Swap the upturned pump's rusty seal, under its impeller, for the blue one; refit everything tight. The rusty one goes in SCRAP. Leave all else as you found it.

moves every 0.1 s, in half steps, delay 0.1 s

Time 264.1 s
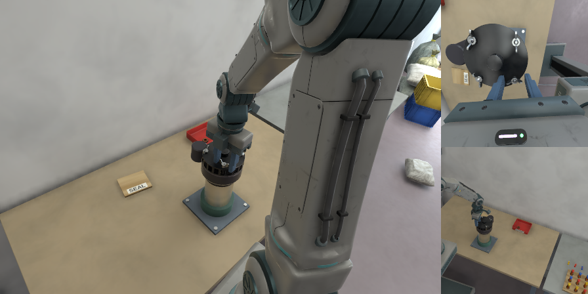C541 R517623378500600500578500437042e530507313

R552494476
R533500449
R503500444
R471500451
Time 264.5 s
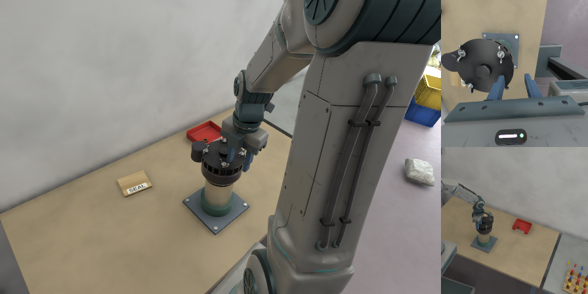C541 R525622372500600500578500437042e532505305

R454500464
R453500492
R462500525
R486502548
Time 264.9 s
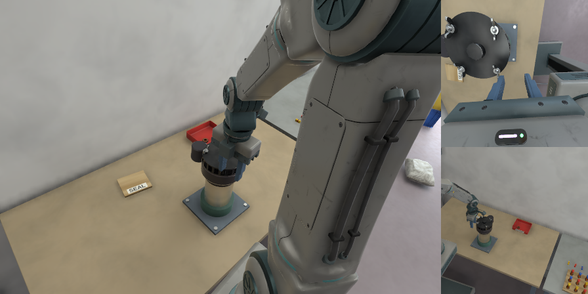C541 R516622369501600500578499437041e530505305

R511502555
R538500542
R553500523502500502500
R543500488
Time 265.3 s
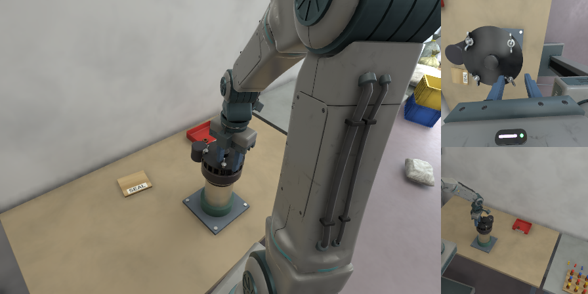C541 R520622377500600499578499438042e531506310

R526500460
R496500448
R472500447
R453500468
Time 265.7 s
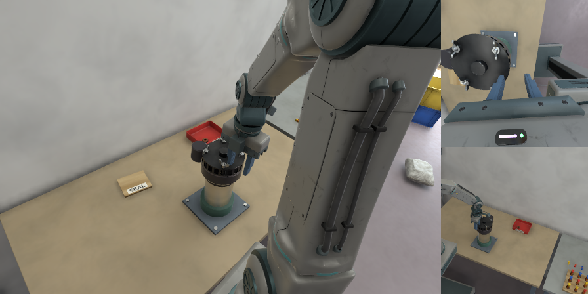C541 R523622370499600500578501437042e532505303

R450500494
R466500528
R488502549
R516502552
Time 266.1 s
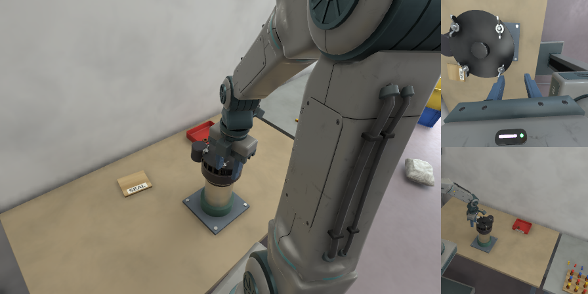C541 R516622370500600500578500437041e530506307

R540500545
R549500518
R544500486
R521500457
